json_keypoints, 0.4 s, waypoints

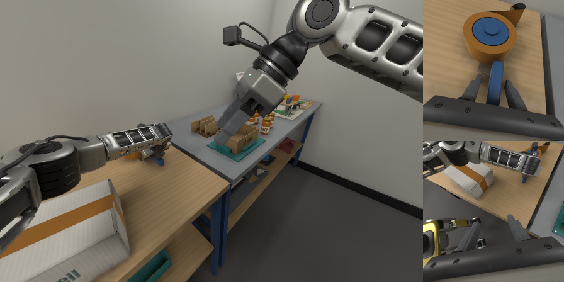R 406 -25 288, 5 57 -82, 100 -8 0, 60. L 687 265 22, 44 47 -76, 72 -69 0, 50. Base. Camera 130 -1 421, 86 -1 -50, -1 -100 0
{"right": {"points": [400.2, -93.2, 386.5, 366.2, -21.3, 288.2, 445.7, -27.8, 288.4]}, "left": {"points": [633.5, 208.2, 113.5, 712.1, 240.4, 21.8, 661.4, 288.7, 22.1]}, "base": [0.0, 0.0, 0.000]}

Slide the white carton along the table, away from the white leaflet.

{"right": {"points": [400.2, -93.2, 386.6, 366.2, -21.3, 288.3, 445.8, -27.7, 288.5]}, "left": {"points": [630.6, 206.1, 120.3, 709.2, 238.4, 28.6, 658.5, 286.6, 28.9]}}
